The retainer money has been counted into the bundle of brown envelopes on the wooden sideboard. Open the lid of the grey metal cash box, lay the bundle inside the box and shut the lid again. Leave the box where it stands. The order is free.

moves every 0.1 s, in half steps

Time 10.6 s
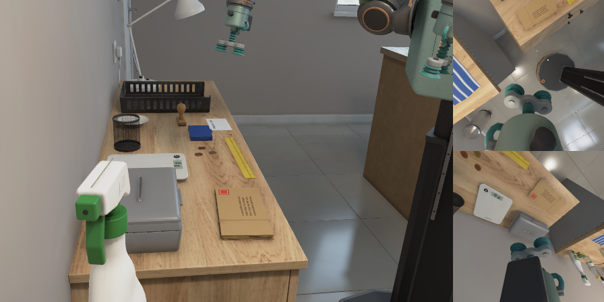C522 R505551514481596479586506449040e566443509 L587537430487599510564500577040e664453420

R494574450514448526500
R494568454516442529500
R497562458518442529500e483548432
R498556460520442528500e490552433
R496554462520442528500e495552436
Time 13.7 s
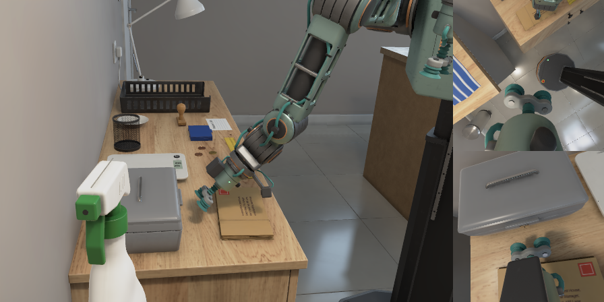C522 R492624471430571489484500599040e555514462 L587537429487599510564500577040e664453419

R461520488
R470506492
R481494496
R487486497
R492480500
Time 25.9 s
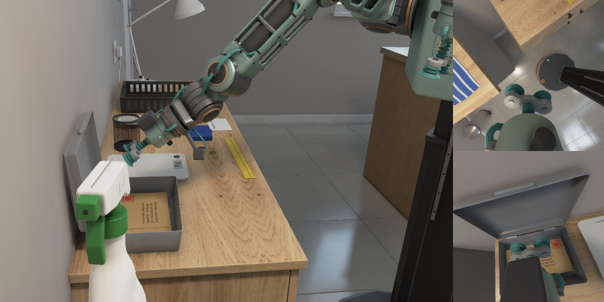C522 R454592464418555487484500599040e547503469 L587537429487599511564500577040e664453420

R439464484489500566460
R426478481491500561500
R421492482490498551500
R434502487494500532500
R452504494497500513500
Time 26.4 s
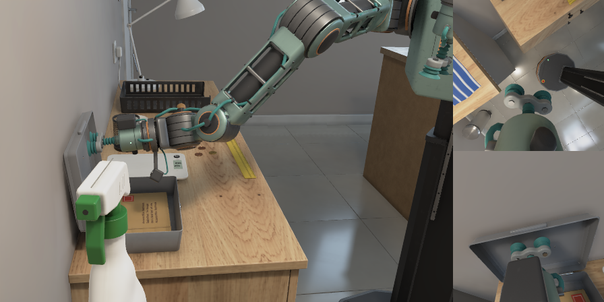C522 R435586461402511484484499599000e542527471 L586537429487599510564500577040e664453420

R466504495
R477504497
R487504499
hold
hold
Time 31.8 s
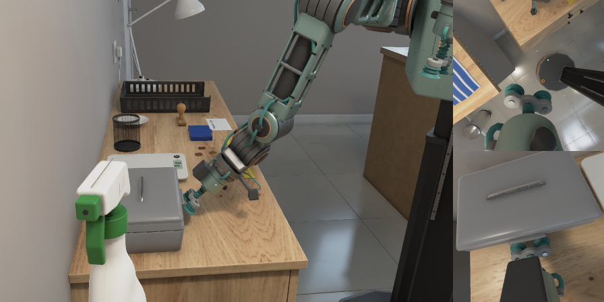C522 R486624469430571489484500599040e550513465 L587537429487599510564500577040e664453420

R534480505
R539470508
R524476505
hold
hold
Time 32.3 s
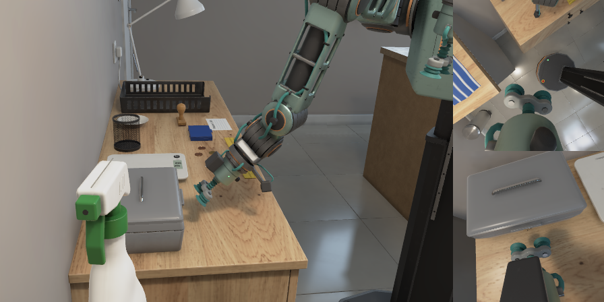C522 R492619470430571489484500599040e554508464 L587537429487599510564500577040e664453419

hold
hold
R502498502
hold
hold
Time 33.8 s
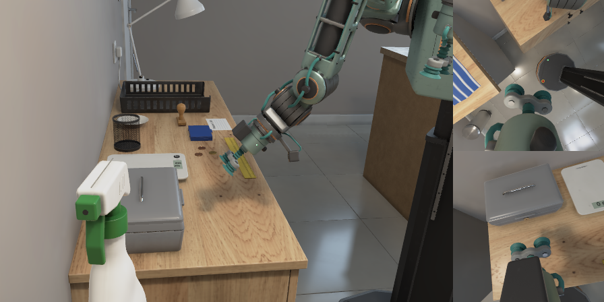C522 R507600473430571489484500599040e562490464 L587537429487599511564500577040e664453419

R526456505
R513476503500500500500
hold
hold
hold
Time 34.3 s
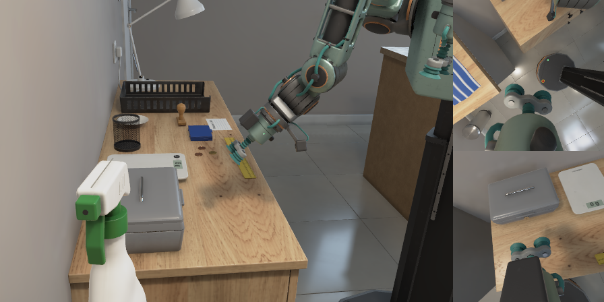C522 R510595473430571489484500599040e565484465 L587537429487599511564500577040e664453419

hold
hold
hold
hold
hold
hold
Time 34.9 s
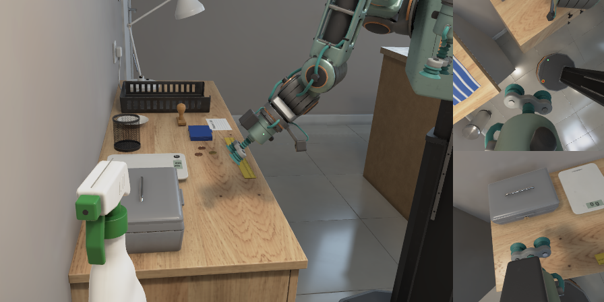C522 R510595473430571489484500599040e565484465 L587537429487599511564500577040e664453419

hold
hold
hold
hold
hold
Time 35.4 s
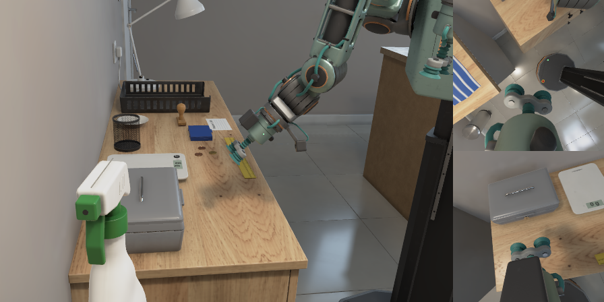C522 R510595473430571489484500599040e565484465 L587537429487599511564500577040e664453419

done
